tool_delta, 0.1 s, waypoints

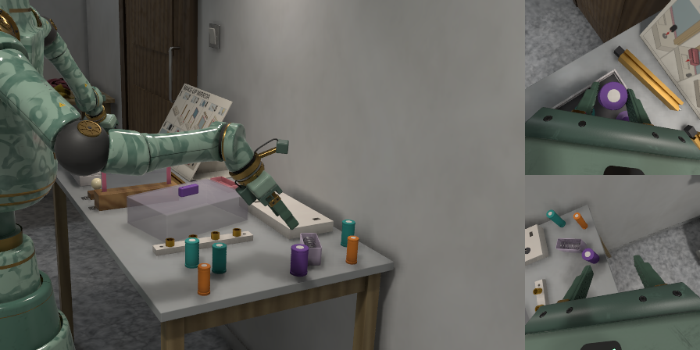R 61 457 1244, 59 79 20, 33 -1 -94, 73. L -531 552 2222, 19 82 54, 95 -1 -31, 47. Base. Camera 634, 1 28 96, 100 -3 0

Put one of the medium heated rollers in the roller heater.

R500499500500500500500 L528510450500500501500 B500500500
